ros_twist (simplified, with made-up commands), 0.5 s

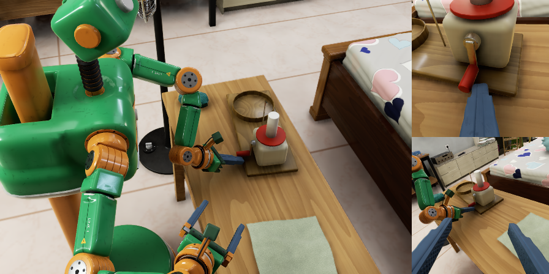R 298 -293 880, 46 81 -36, 76 -57 -31, 80. L 418 52 648, 79 28 -55, 33 -94 0, 0. Camera 191 -801 1669, 10 68 -72, 99 -15 0

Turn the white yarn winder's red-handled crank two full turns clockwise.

right_twist: {linear: {x: 0.000, y: 0.000, z: 0.001}, angular: {x: 0.00, y: 0.00, z: 0.00}}
right_gripper: {position: 0.080}
left_twist: {linear: {x: -0.004, y: 0.132, z: 0.063}, angular: {x: 0.00, y: 0.00, z: 0.00}}
left_gripper: {position: 0.000}
